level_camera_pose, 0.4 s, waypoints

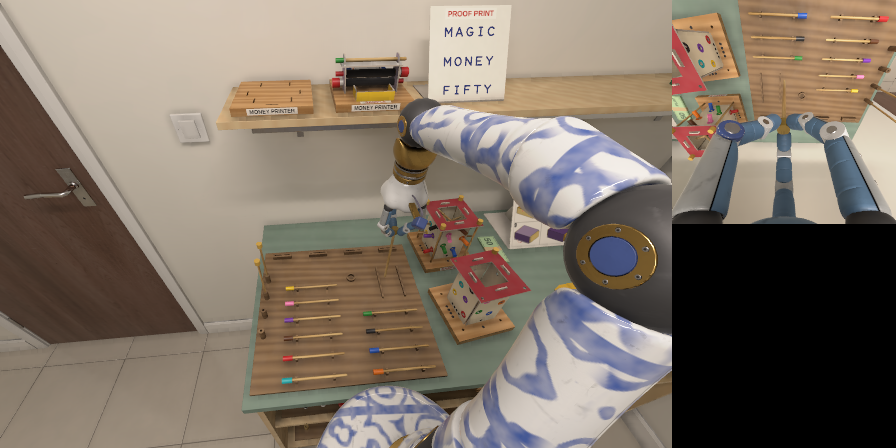R 131 445 459, -1 100 8, -92 -5 39, 9, tips 0 -13 146, 10 6 146, -12 7 146. Base. Head -2 43. Camera 1562, 0 68 73, 100 0 0
R533611365499600508408495539009t500500500i500500500m500500500 B500500500 E500500

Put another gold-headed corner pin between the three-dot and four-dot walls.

R573600369502600508423496563000t500510495i487492492m512493493
